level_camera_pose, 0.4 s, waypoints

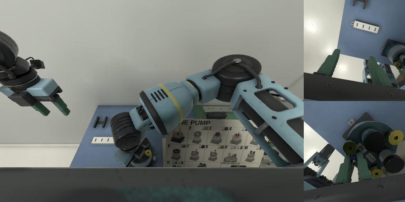R -70 465 145, -1 100 0, 50 0 86, 13. L -331 293 234, 0 100 0, 100 0 2, 60. Base. Head 0 46. Camera 622, 0 72 70, 100 0 0
R482616286499600500550500586013 L417573308500600500600500502060 B500500500 E500500

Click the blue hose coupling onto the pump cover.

R482616286499600500550500586028
